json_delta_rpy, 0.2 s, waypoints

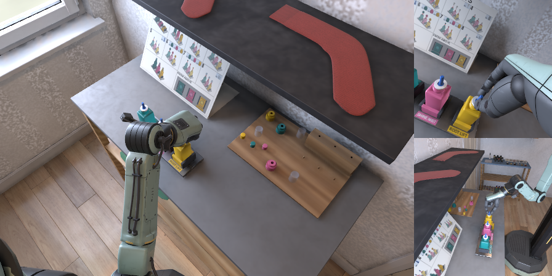R 436 369 151, 3 21 -98, 98 18 7, 0, tips 20 43 149, 22 69 150, 8 54 78, -13 51 69. Base. Camera 237 -91 888, 30 46 -83, 83 -56 -1

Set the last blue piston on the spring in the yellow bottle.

{"arm": {"position": {"x": 0.0, "y": 0.1, "z": 0.9}, "grip": 0.07, "thumb": {"thumb_x": 0.0, "thumb_y": -7.0, "thumb_z": 0.0}, "index": {"index_x": -1.0, "index_y": 7.0, "index_z": 0.0}, "middle": {"middle_x": 0.0, "middle_y": 0.0, "middle_z": 2.0}, "ring": {"ring_x": 0.0, "ring_y": -1.0, "ring_z": 3.0}}}
